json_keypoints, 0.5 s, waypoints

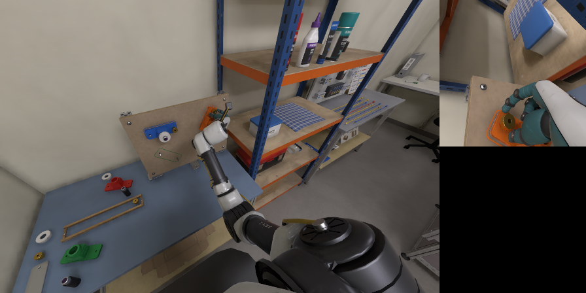R 640 -348 1181, 100 -1 0, -1 -87 -50, 9, tips 0 30 125, 30 63 126, 7 44 73, -9 40 66, -21 40 60. Base. Head -30 42. Camera 66 -45 1544, 64 -37 -67, -50 -87 0
{"arm": {"points": [519.8, -347.6, 1181.0, 640.0, -335.9, 1187.7, 639.7, -361.0, 1173.3], "thumb": [0.0, 29.7, 125.4], "index": [30.0, 63.2, 125.7], "middle": [6.8, 44.0, 73.5], "ring": [-9.4, 39.9, 66.3], "little": [-21.2, 40.2, 59.6]}, "base": [0.0, 0.0, 0.000], "head": [-0.521, 0.732]}

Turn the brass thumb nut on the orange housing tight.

{"arm": {"points": [519.6, -347.5, 1181.3, 639.7, -339.6, 1185.7, 639.5, -357.0, 1175.8], "thumb": [6.2, 38.9, 124.9], "index": [25.8, 52.7, 123.5], "middle": [6.8, 44.0, 73.1], "ring": [-9.4, 40.0, 66.4], "little": [-21.0, 40.2, 59.6]}}
